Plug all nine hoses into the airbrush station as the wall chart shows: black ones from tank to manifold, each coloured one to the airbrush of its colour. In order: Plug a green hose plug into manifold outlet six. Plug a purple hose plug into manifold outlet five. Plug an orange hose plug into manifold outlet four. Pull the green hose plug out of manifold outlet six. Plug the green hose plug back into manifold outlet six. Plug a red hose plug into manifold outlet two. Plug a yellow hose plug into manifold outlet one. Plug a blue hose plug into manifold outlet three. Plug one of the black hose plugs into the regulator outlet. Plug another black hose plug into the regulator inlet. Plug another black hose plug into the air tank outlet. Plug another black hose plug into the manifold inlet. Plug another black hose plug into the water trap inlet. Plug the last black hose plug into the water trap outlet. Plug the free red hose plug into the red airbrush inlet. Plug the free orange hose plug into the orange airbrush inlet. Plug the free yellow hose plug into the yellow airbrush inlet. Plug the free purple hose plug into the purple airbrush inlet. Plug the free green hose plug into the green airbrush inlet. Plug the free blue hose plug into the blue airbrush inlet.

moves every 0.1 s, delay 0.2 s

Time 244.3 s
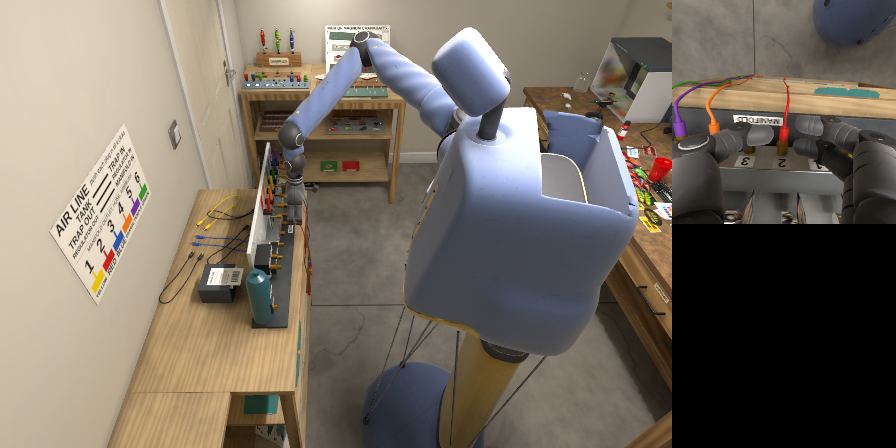C543 R462775560494600500503500400023t500476658i515522660m485522660e528643633

R508433509501499498500e524469505
R506433510501498498500e524471504
R502434511e522470502
R495434512500499498500e517470499
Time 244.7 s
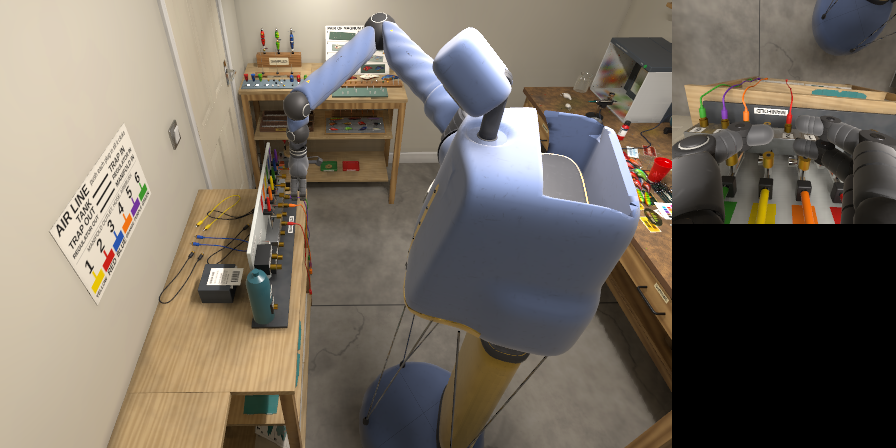C543 R466748564495600500505500400023t500476659i515522660m485522660e539630637

R480442514500499498500e502474493
R462452515500499498500e487474487
R446469515501499498500e471462475
R438483516501499498500e462459468
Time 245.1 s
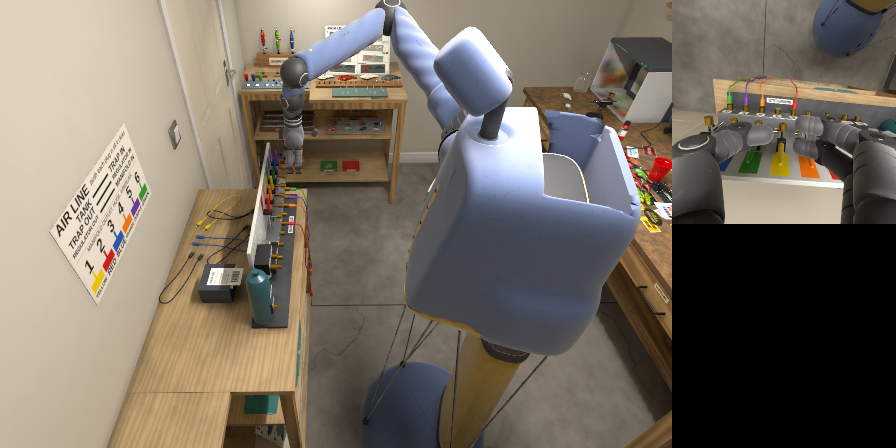C543 R461722570497600499507500400023t500476659i515522660m485522660e546617636

R435491516501498499500e458474469
R436494516e457491473
R442495515501499501500e460499476
R448491514501499501500e464500477
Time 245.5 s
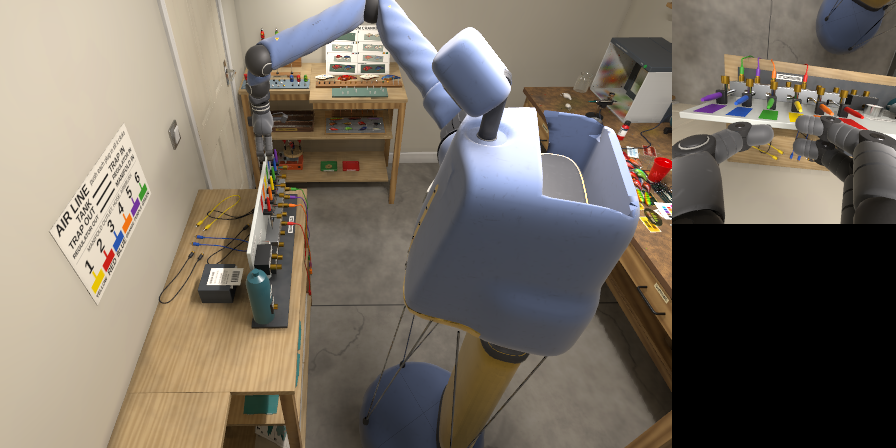C543 R435716576500600499509499400023t500476659i515522660m485522660e532603624

R469486511e479498485
R491481507
R515477503501499501500
R529477500
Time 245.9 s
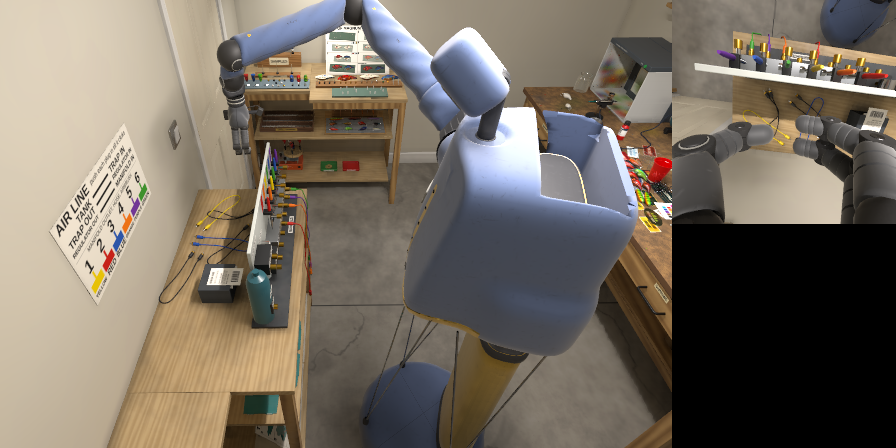C543 R417713581501600499510499401023t500476659i515522660m485522660e518601614

R526480499
R517485499
R507492499
hold
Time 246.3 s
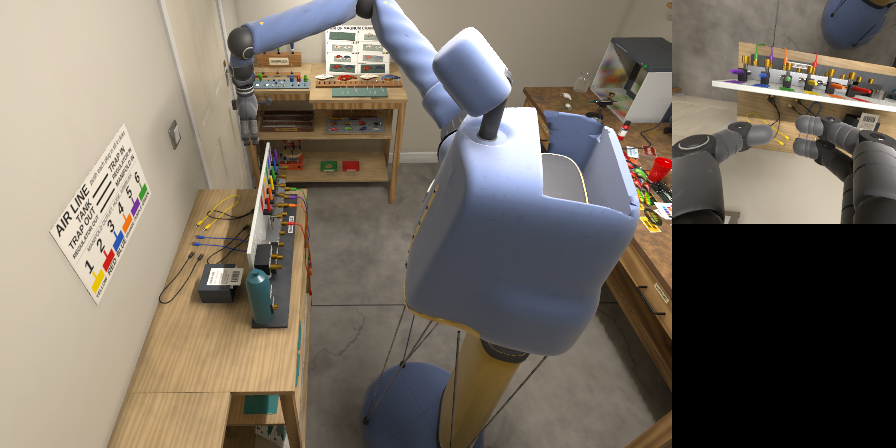C543 R425704582499600500511500401023t500476659i515522660m485522660e527597618

R500499498
hold
hold
hold
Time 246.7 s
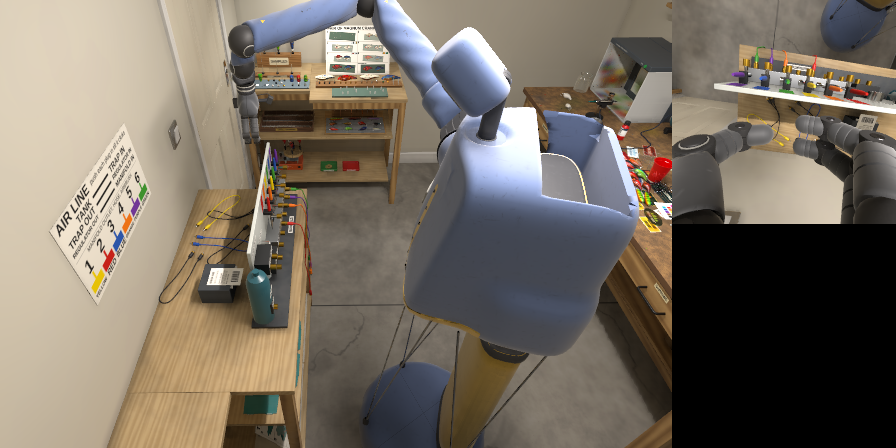C543 R426703583500600500511500401023t500476659i515522660m485522660e528597618

R502498498
R502498498
hold
hold
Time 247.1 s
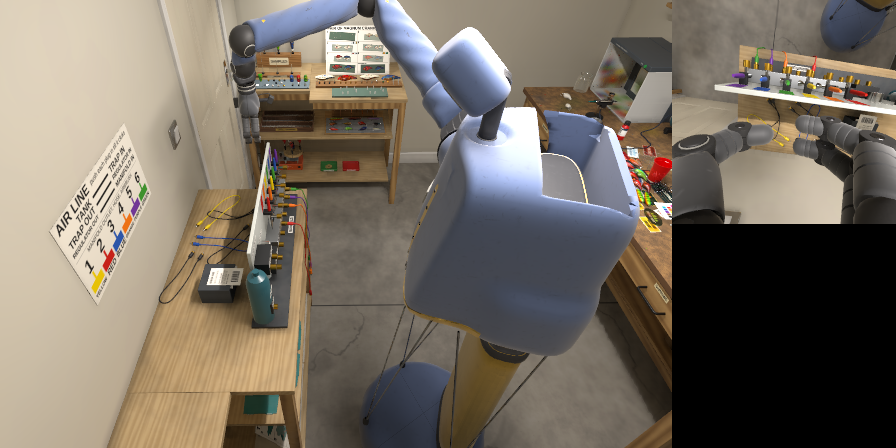C543 R427702583500600500511500401023t500476659i515522660m485522660e528597618

hold
B500499501
B499496503
B498493506
B498489508
B497486510
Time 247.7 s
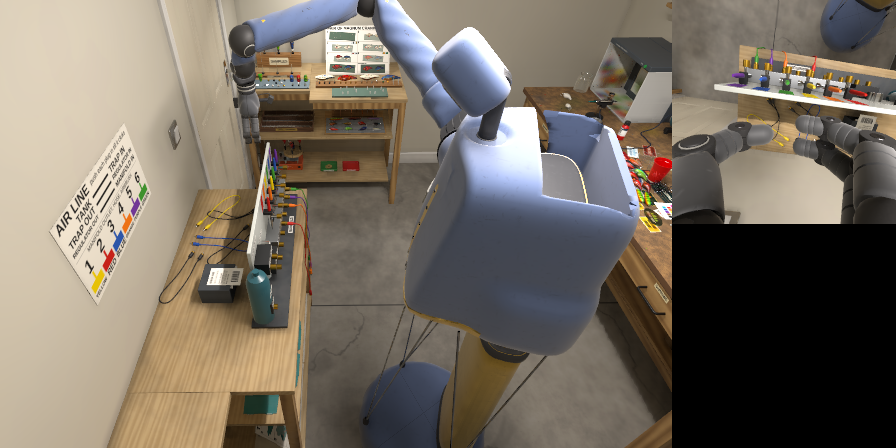C543 R427702582500600500512500401023t500476659i515522660m485522660e528597619

B497483512
B496480515
R501498498 B496478517
B495475519
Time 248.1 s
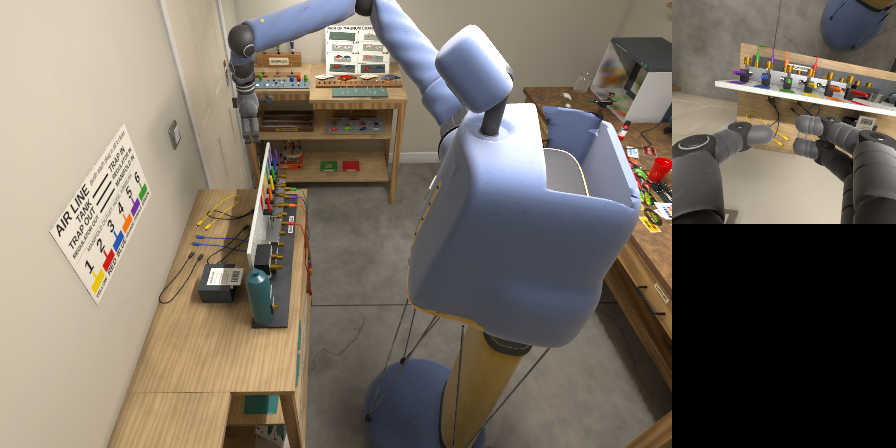C543 R426702583500600500515500401023t500476659i515522660m485522660e526597622

B494472521
B494469523
B494466525
B493464527
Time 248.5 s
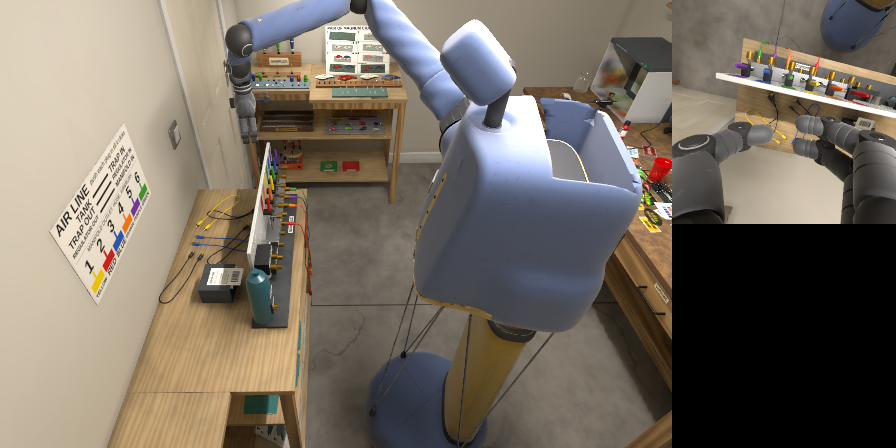C543 R423702582500600500520500402023t500476659i515522660m485522660e521597627

B493461529
B493459530
B492457531
B492455533
